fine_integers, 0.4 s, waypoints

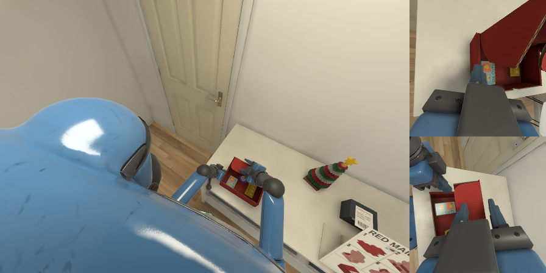R 467 58 231, 45 59 -67, 81 5 59, 48. L 426 145 91, 58 -27 -77, -12 -96 24, 0. Base. Camera 87 44 913, 48 36 -80, 60 -80 0
46722,5762,23091,17506,22726,12761,4765,42638,14486,9074,27256,-622,9028,0,0,0,0

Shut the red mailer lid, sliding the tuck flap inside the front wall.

41758,5467,16516,17512,22743,12702,4806,42443,14470,8168,27398,-647,8776,0,-13,6,3
